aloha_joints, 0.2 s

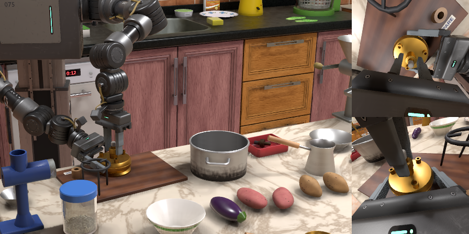R joints 62 -17 -117 46 13 -14 -93, 606 287 39, 54 78 -33, 82 -57 0, 105. L joints 96 27 -118 74 -67 12 -89, 608 291 83, 0 0 -100, -73 -68 0, 37. Torso joints 763. Camera 2256 312 759, -94 10 -33, 10 100 1
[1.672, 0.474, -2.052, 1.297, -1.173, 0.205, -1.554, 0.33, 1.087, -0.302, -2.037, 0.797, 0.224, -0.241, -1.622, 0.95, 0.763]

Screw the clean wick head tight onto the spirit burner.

[1.628, 0.490, -1.955, 1.280, -1.239, 0.153, -1.061, 0.33, 1.085, -0.304, -2.037, 0.792, 0.224, -0.238, -1.622, 0.86, 0.764]
